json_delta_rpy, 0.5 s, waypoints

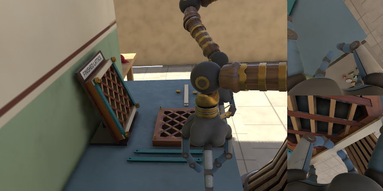R 396 83 49, -1 1 -100, -99 -14 1, 19, tips 0 -18 162, 145 0 158, 1 21 163, -136 0 166. L 480 562 169, 0 0 -100, -100 1 0, 19, tips 0 19 179, 144 0 159, 0 -19 179, -146 0 158. Base. Camera 527 1216 713, 16 -89 -42, -99 -14 -9

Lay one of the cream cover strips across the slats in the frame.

{"right": {"position": {"x": -1.2, "y": -0.3, "z": -12.2}, "grip": 0.02, "thumb": {"thumb_x": 0.0, "thumb_y": 4.8, "thumb_z": -2.7}, "index": {"index_x": -0.4, "index_y": 0.2, "index_z": 0.4}, "middle": {"middle_x": -0.1, "middle_y": -4.9, "middle_z": -2.8}, "ring": {"ring_x": -4.1, "ring_y": -0.1, "ring_z": -3.5}}, "left": {"position": {"x": 0.0, "y": -0.2, "z": 0.1}, "rotation": {"roll": 0.0, "pitch": 0.0, "yaw": -0.2}, "thumb": {"thumb_x": 0.0, "thumb_y": -0.2, "thumb_z": 0.0}, "index": {"index_x": 2.1, "index_y": 0.0, "index_z": -2.0}, "middle": {"middle_x": 0.0, "middle_y": -0.1, "middle_z": 0.0}, "ring": {"ring_x": 0.1, "ring_y": 0.0, "ring_z": 0.1}}, "base": {"forward": 0.0, "left": -0.1, "turn_left": 0.0}}
